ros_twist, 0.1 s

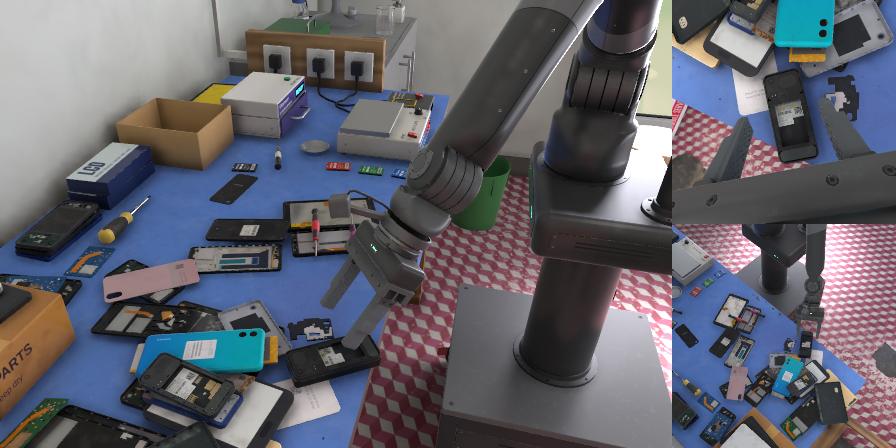R 396 563 80, 47 35 -81, 59 -81 -2, 71. Camera 259 1092 582, 22 -81 -55, -96 -26 0

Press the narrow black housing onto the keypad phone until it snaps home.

twist: {linear: {x: -0.044, y: -0.031, z: 0.141}, angular: {x: 0.00, y: 0.00, z: 0.00}}
gripper: {position: 0.078}
